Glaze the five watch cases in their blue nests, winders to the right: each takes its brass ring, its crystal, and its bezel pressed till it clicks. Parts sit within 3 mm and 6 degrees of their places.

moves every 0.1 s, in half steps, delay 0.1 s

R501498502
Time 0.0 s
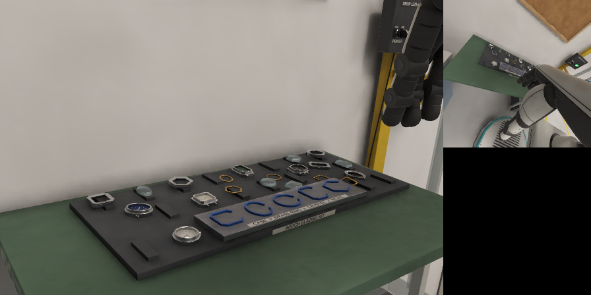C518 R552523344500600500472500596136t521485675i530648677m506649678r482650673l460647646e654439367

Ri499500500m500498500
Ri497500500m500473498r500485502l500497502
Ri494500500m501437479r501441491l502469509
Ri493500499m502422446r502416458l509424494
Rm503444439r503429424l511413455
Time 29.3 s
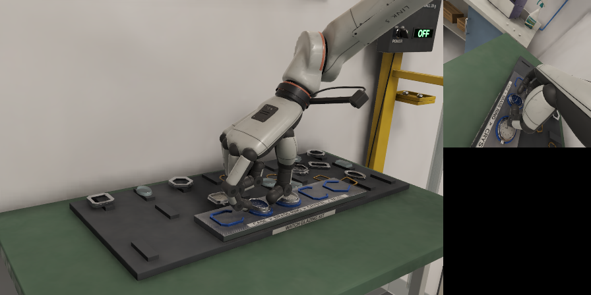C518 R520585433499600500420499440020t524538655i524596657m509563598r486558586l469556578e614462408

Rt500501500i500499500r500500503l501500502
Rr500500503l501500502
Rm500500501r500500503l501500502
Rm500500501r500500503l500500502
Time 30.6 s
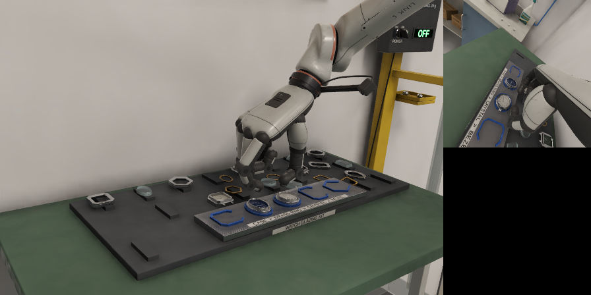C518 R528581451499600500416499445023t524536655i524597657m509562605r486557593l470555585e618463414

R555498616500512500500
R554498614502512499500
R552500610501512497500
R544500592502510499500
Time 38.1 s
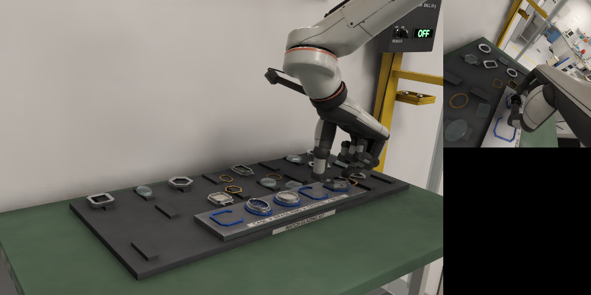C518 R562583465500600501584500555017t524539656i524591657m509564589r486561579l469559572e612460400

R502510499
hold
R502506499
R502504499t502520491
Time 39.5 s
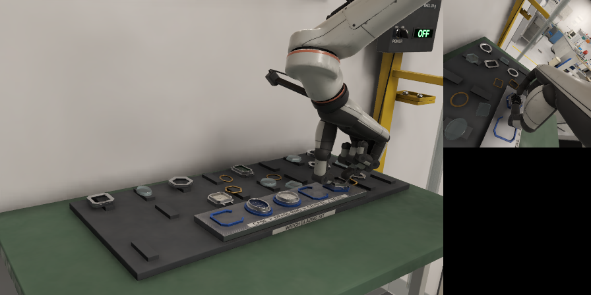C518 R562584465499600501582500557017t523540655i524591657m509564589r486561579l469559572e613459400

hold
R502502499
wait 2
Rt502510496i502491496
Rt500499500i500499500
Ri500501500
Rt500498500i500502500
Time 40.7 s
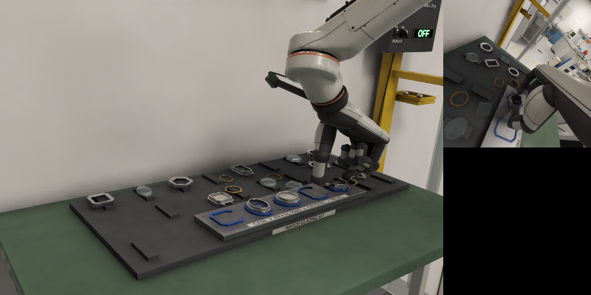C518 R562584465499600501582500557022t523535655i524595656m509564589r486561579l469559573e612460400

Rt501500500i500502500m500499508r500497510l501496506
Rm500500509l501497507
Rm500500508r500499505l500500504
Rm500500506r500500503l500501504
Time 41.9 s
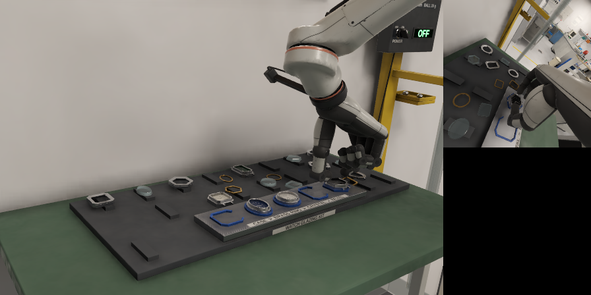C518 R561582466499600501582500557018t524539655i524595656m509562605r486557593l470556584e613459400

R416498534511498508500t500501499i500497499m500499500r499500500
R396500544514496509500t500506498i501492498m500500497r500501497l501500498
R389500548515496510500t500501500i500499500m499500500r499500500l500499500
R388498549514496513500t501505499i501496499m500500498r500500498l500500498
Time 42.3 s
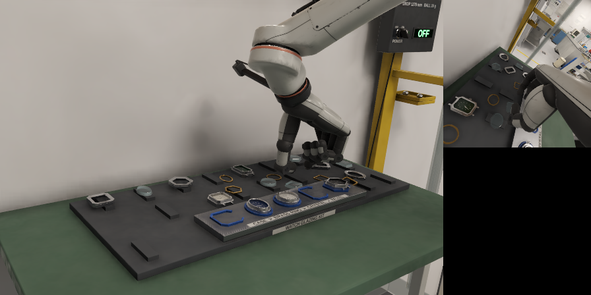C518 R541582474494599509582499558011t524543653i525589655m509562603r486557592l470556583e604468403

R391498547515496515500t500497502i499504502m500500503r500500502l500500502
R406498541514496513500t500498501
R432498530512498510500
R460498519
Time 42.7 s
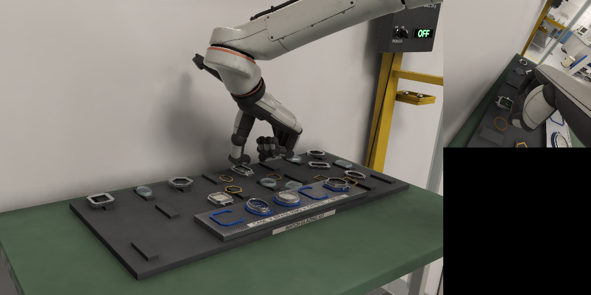C518 R519582484487598517581500559014t524541655i524592656m509562605r486557593l470556585e593483406

R486502508503498505500
R498502501
hold
R502496499
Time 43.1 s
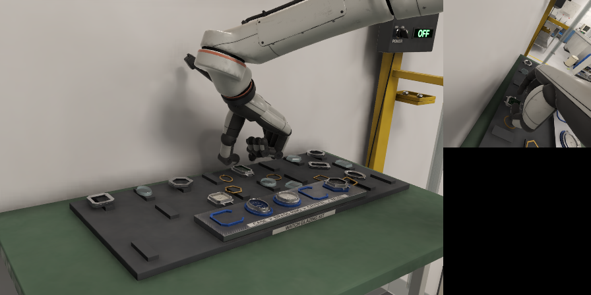C518 R516583485485597519580501560015t524541655i524592656m509562606r486557594l470556585e591488407

hold
hold
R502506499
R504516498500498500500
R504520498
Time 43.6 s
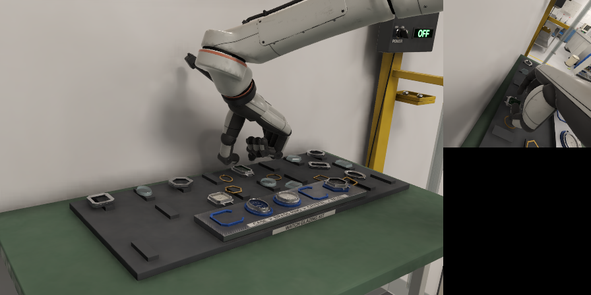C518 R515583486485597519580501560015t524541655i524592656m509562606r486557594l470556585e591488407

R502516499
R502510499
R504506498
hold
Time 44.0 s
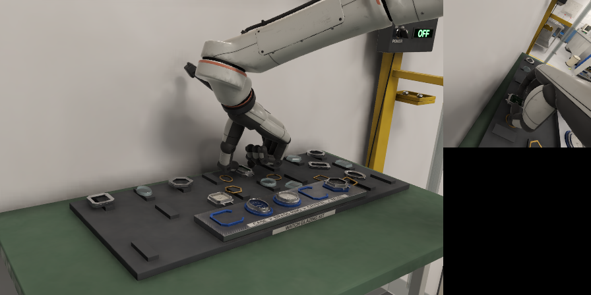C518 R515587486485597519580501561015t524541655i524592656m509562606r486557594l470556585e590490407

R502498499500498500500
R502496499
hold
Rt500504500i500497500
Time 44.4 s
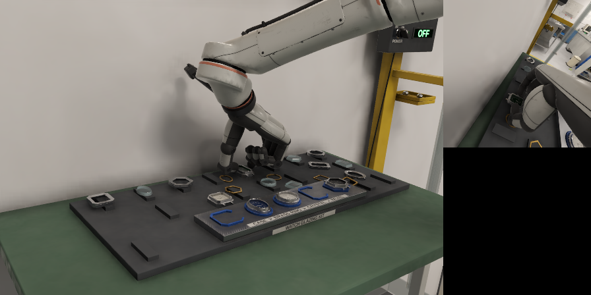C518 R516587486485597519579501561015t524541655i524592656m509562606r486557594l470556585e590489407

Rt500506500i501495500
hold
Ri501495500
Rt500498500i500499500
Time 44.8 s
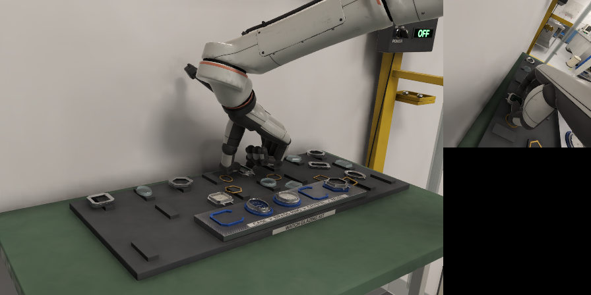C518 R516587486485597519579501561008t524546655i525589657m509562606r486557594l470556585e590489407

Rt501504497i501494497m500500497r500500498l500500498
Rt502511494i502488493m500499495r500500496l501500496
Rt501511495i501489494r500500496
Rt501513495i502487494m500500495r500500496l501501496
Rm500500495r500500496l501501496
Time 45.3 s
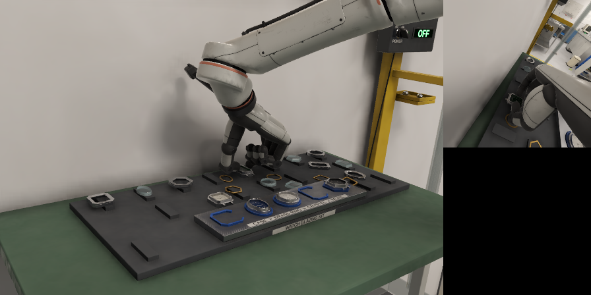C518 R516587486485597519579501561008t525545654i525587656m509561601r486557590l470556582e590489407

Rt501514494i503486494r500500496
Rt501515494m500500496r500501496l500501497
Rt501515493i502485493m500500496r500501496l500501497
R502496499
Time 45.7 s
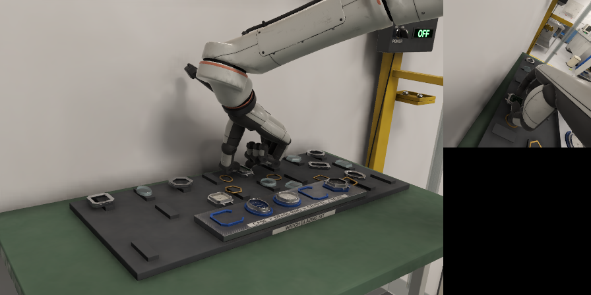C518 R516587486485597519579501561008t525545655i526587657m509561596r486557586l470557577e590489407

R504484498t501517493i502484492m500501497r499501497l500501497
R508470494
R524458478t502518492i504483491m500502498r499502498l500501498
R545458458
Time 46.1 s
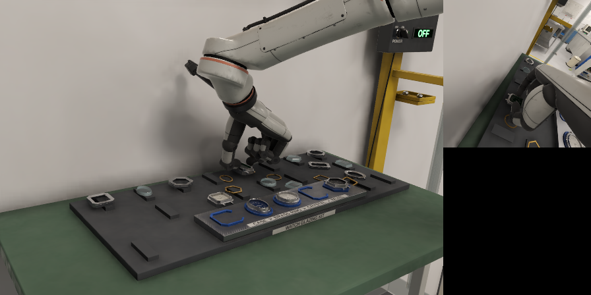C518 R516585485485597519579501561008t524545655i525587657m509562592r486558582l469558574e591487407

R568470436499502498500i503483491m500501498r500502498l500501499
R584488419
R595498411496502497500
R597498410
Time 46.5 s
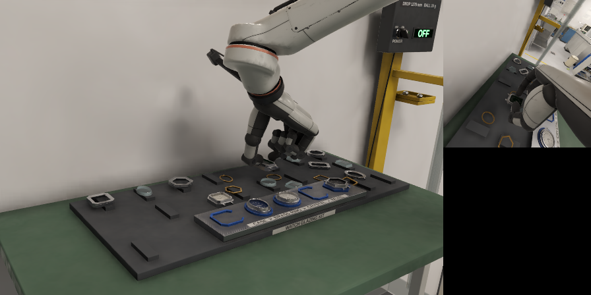C518 R529579473484597519579501561009t524545655i525587657m509564590r486560580l469560573e600470400

R585498421495502496500
R565502438
R538506464
R519510485
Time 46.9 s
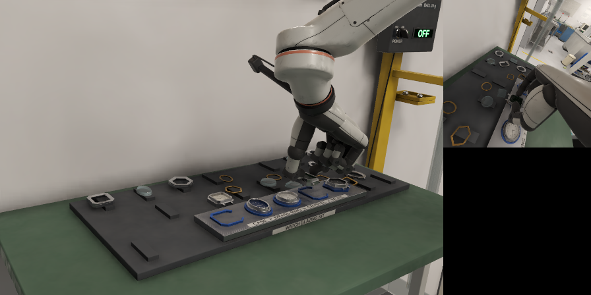C518 R546579456485597518579501561009t525545655i525587657m509564590r486560580l469560572e612457391

hold
R502502499
hold
hold
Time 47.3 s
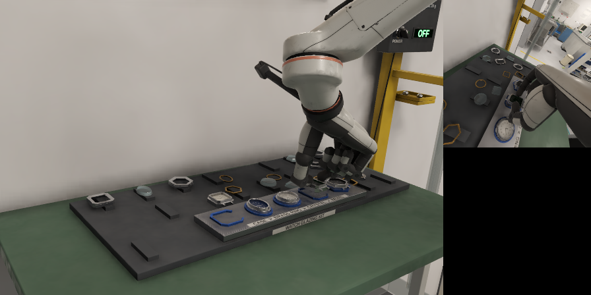C518 R548581454486598517580501560009t525545655i525587657m509564590r486560580l469560572e612457391

R502504499
R503508501
R503510501
R502510499
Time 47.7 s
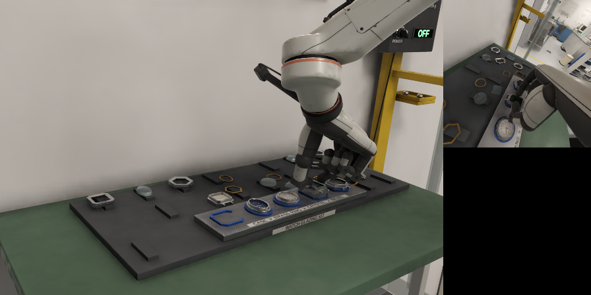C518 R548582454487598517580501560009t525545655i525587657m509564590r486560580l469560572e611457391

R502512499
R502510499
hold
R504502498
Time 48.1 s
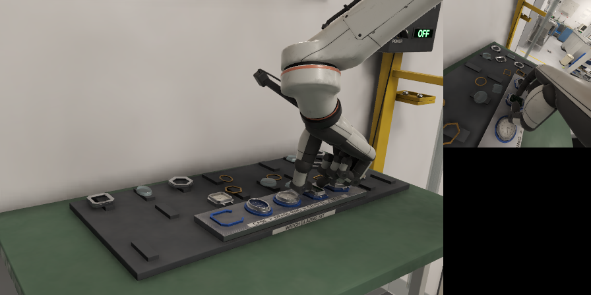C518 R548584454486598517580501560009t525545655i525587657m509564590r486560580l469560572e610458392

hold
R502500499
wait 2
Rt501509496i502491496
R502502499t501500500i500499500
Rt500499500i500501500
Rt500498500i500502500
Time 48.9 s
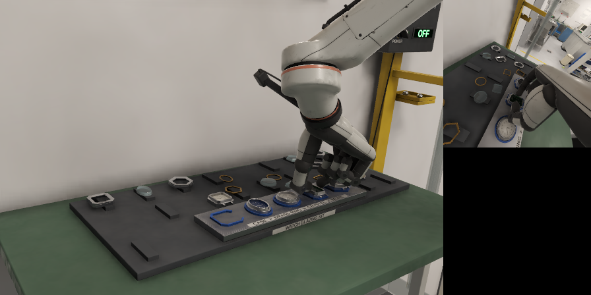C518 R548584454486598517580501560009t525545655i525587657m509564590r486560580l469560572e610458392

R502500499t500497500i500503500
Rt499496500i499503500
Rt499495500i499505500
Rt499495500i499503500
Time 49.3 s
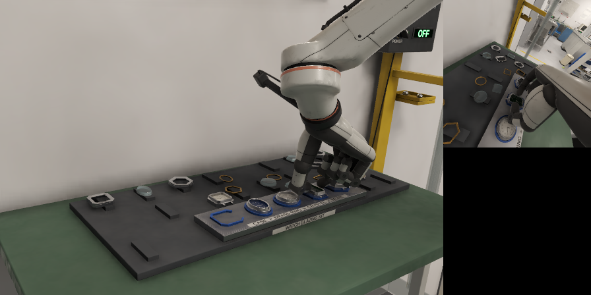C518 R548584454487598517580501560013t525542655i525590656m509564590r486560580l469560572e610458392

Rt500499500i500502500m500499505r500499502l501498503
Rt500501500m500498510r500499505l500498504
Rm500498511r500496507l501497508
Rm500500509r500498508l500499505
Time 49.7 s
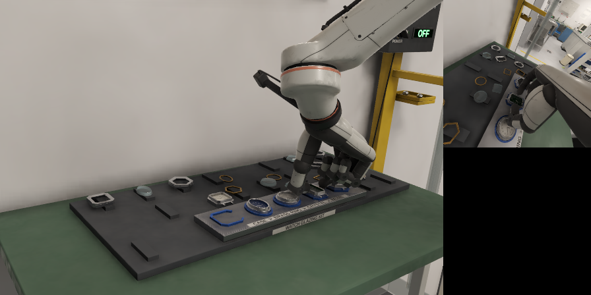C518 R548584454487598517580501560017t524539655i524593657m509562594r486559582l469558575e610458392

Rm500500506r500500506l501500504
Rr500501505l501500502
Rr500500503l501500502
R502494499t500499500i500502500m500500501r500500503l500500502
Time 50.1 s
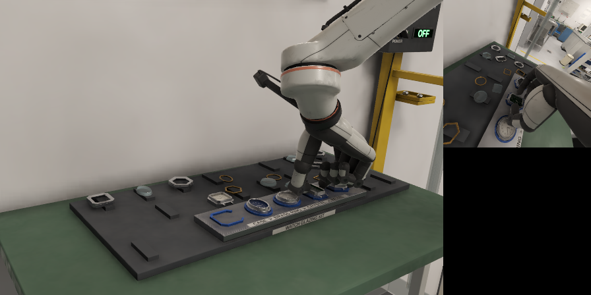C518 R548584454487598517580501560016t524540655i524593657m509561604r486558590l469557581e610458392

R502486499r500499502l500500502
R499482507500492500500
R493486517496480497500l501499501
R486494533494462494500l501499501
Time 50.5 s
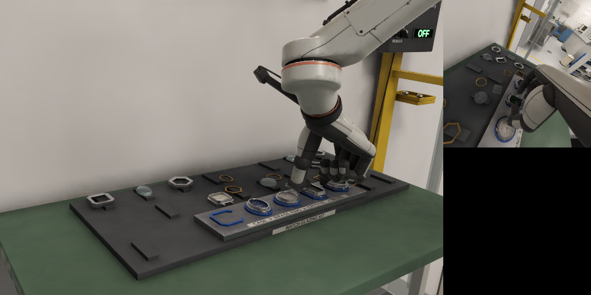C518 R548582455486598516578501562018t524539655i524595657m509561605r486557594l469557583e611457391

R475496552494440492500
R469496562495426491500
R465496566495422491500
R463498567496420488500
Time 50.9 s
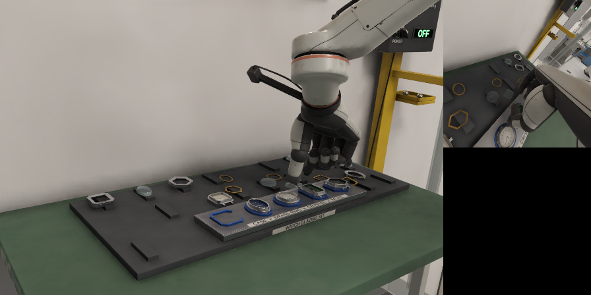C518 R543582465488599506548500588018t524539655i524595657m509561605r486557594l470556584e615456394

R463496567501418488500
R467498561502426490500
R474502548503440494500
R482508534504458498500
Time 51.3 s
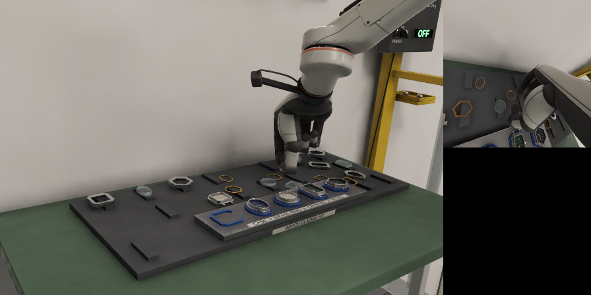C518 R535582478498600499491501600018t524539655i524595657m509561605r486557594l470556584e617457401

R493512517503478501500
R498508505
R500502500
hold
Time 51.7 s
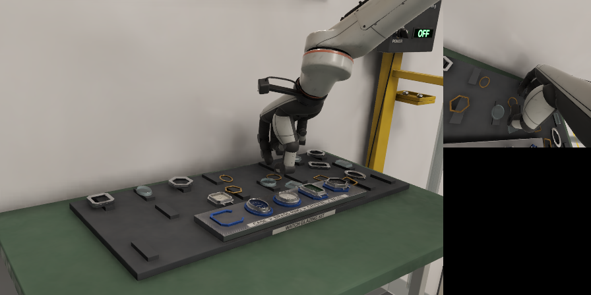C518 R532584483500600500471500596018t524539655i524595657m509561605r486557594l470556584e616459405

hold
R503508496
R503516496
R503522496
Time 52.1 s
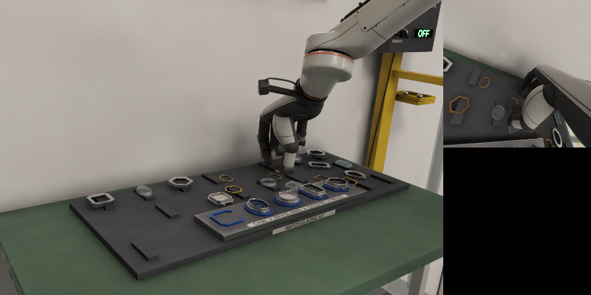C518 R532585483499600500472500596018t524539655i524595657m509561605r486557594l470556584e616459405

R504518498
R504512498
R502506499
hold
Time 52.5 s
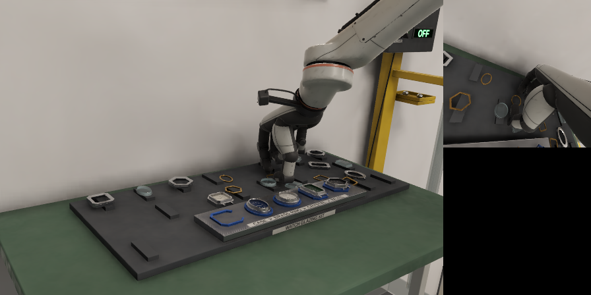C518 R532589483499600500471500596018t524539655i524595656m509561605r486557594l470556584e615461406

hold
Rt500503500i500498500
Rt500505500i500496500
hold
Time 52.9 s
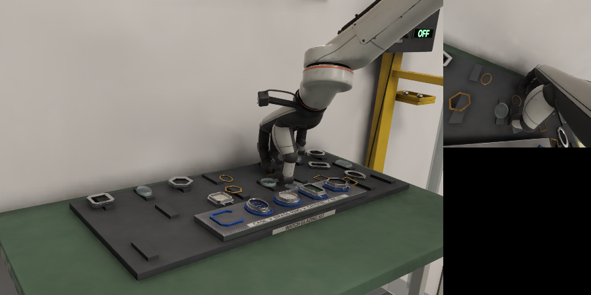C518 R532590483499600500472499596016t524540655i524594656m509561605r486557594l470556584e614461406

R504500498t500503500i500496501
Ri500496501
Rt500501500i500496501
Rt500499499i500499499
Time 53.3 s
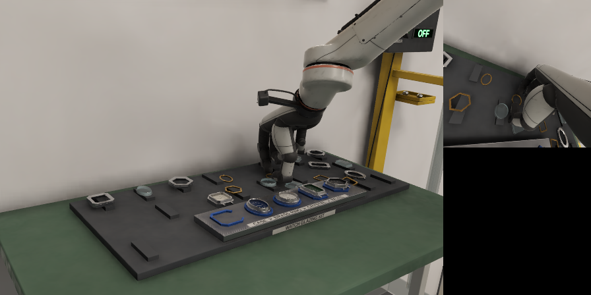C518 R532589483499600501472499596011t524543655i524591657m509561605r486557594l470556584e614461406

Rt500501498i500497498m500500497r500501497l500500498
Rt500504498i501495497m500499495r500500496l501500496
Rr500500496
Rt501506498i501494498m500500495r500500496l501501496
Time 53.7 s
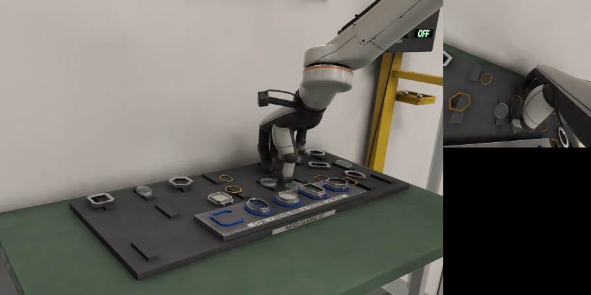C518 R532590483499600500472499596012t524543654i525590656m509561601r486557591l470556581e614461406

Rm500500495r500500496l501501496
Rr500500496
Rm500500496r500501496l500501497
Rm500500496r499501496l500501497
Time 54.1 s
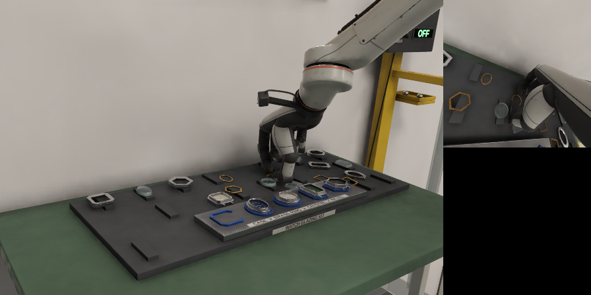C518 R532590483499600500472499596012t524543654i525590656m509561596r486557586l470557577e614461406

R504496498
R503486496m500501497r499501497l500501497
R502470492
R503458471m500502498r500502498l500501498
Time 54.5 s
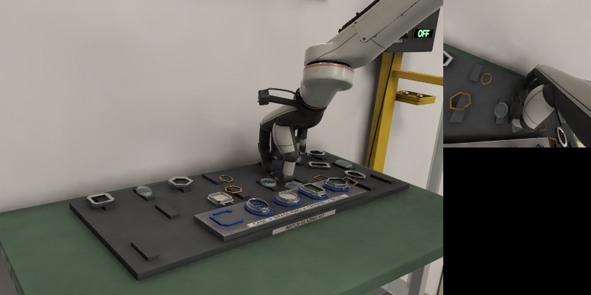C518 R533588483499600500472500596012t525543654i525590656m509562592r486558582l469558574e615460406

R504454444
R505470407m500502498r500502499l500501499
R508488383
R507500374r499502499
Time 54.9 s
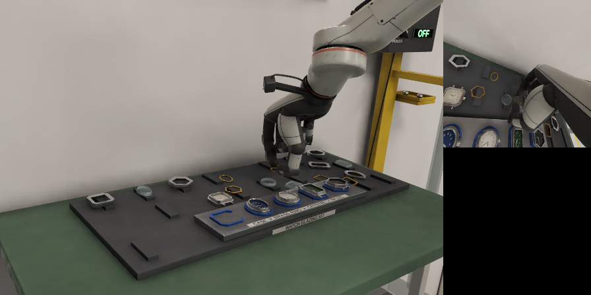C518 R533581468498600501472499596013t525543654i525590656m509564589r486560580l469559572e620454398

R506500384
R506500413497498499500
R506500443
R504500473
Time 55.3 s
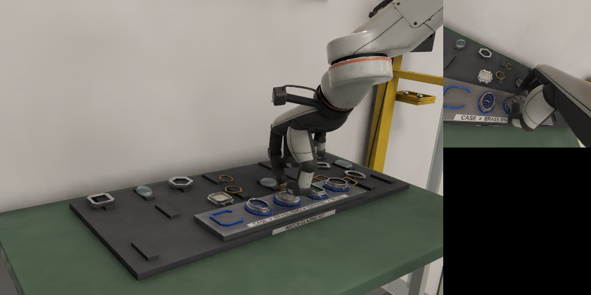C518 R534581446498600502471498596013t525543654i525590656m509564589r485561580l469560572e623449388

hold
hold
hold
R502504499
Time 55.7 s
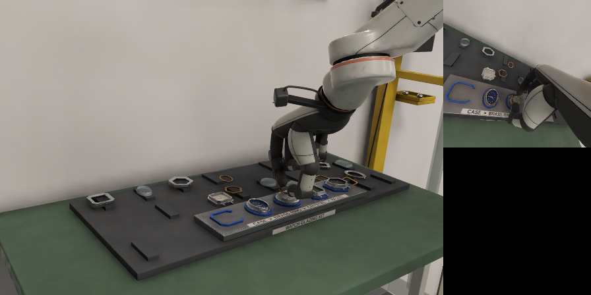C518 R534581444499600500471499596013t525543654i525590656m509564589r485561580l469560572e624449387

R502506499
R502508499
hold
R503502501
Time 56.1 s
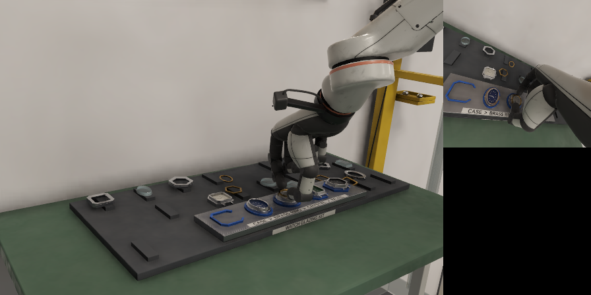C518 R534583444499600500471500596013t525543654i525590656m509564589r485561580l469560572e623449387

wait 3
Rt500503499i500497499
Rt501500500i500499500
Rt500499500i500501500
Rt500498500i500502500
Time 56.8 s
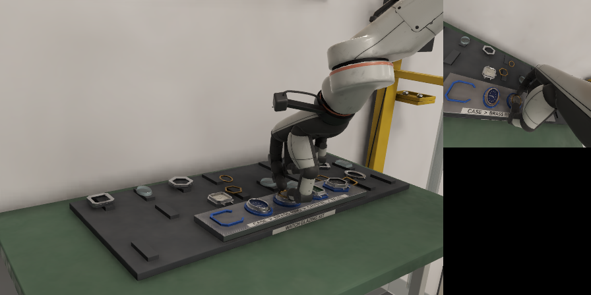C518 R534583444499600500471500596013t525542654i525590656m509564589r485561580l469560572e623450387

Rt499497500i499503500
Ri499503500m500498506r500497504l501498504
Ri500502500m500497510r501496505l500498504
Rm500497511r500498509l501497508
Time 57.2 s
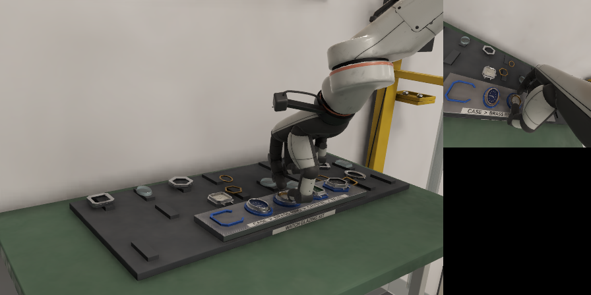C518 R534583444499600500471500596017t525540654i524593656m509564590r485560580l469559573e623450387

Rm499500509r500499506l500499505
Rm499501506l501500505
Rm500501504r500500503l501500502
Rr500500503l501500502
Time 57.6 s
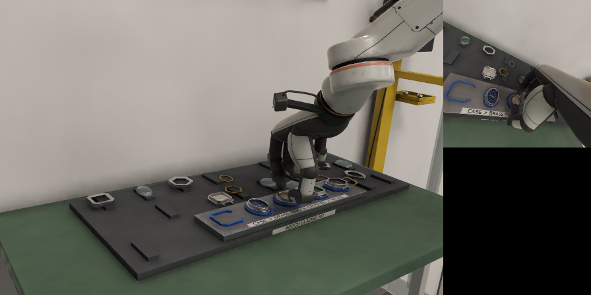C518 R534583444499600500471500596017t524539654i524594656m509562603r486557589l469557580e623450387

Rr500500503l500500502
R502496499t499498500i499502500m500500501r500500503l500500502
R502492499
R497490499500498500500t500498500l501499501
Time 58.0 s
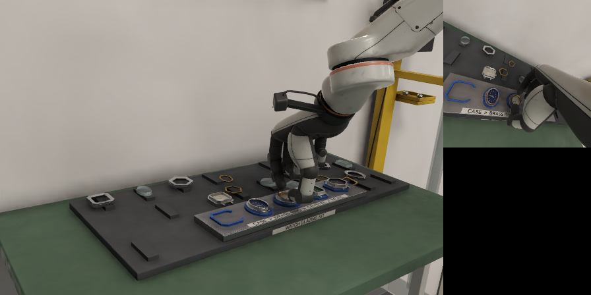C518 R534583444499600500471500596018t524539654i524594656m509562605r486557592l469557583e623449387

R487492500500494500500l501499501
R461496503500488500500
R428498505500478500500
R404498506500468500500
